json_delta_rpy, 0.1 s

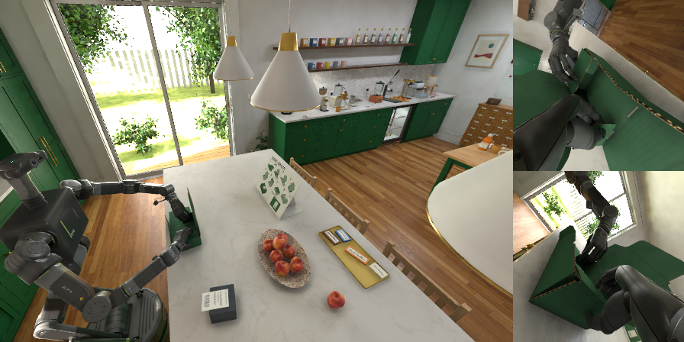R 568 -94 68, 46 42 -78, 4 87 49, 49, tips 15 14 124, 21 78 125, 4 78 125, -12 78 122, -28 80 109. L 560 110 42, 39 2 -92, -6 100 0, 0, tips 15 -40 124, 21 -54 125, 4 -52 125, -13 -50 121, -28 -49 109. Base. Camera 658 -1024 1042, 29 80 -53, 94 -35 -1

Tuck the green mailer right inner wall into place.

{"right": {"position": {"x": 0.9, "y": 1.4, "z": -3.9}, "rotation": {"roll": -3.7, "pitch": -1.7, "yaw": 0.4}, "grip": 0.48}}
